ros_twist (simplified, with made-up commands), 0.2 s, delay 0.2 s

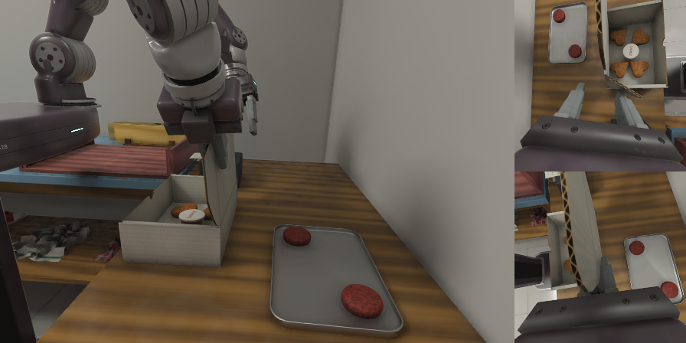R 481 -84 172, 6 57 -82, 100 2 8, 7. L 486 137 175, 17 -48 -86, -95 15 -27, 55. Base. Camera 567 -493 284, -5 95 -30, 100 7 4

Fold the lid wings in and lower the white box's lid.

right_twist: {linear: {x: 0.000, y: 0.000, z: 0.000}, angular: {x: 0.00, y: 0.00, z: 0.00}}
right_gripper: {position: 0.005}
left_twist: {linear: {x: -0.008, y: -0.056, z: -0.012}, angular: {x: -0.21, y: 0.27, z: 0.26}}
left_gripper: {position: 0.014}
cmd_vel: {linear: {x: 0.000, y: 0.000}, angular: {z: 0.00}}
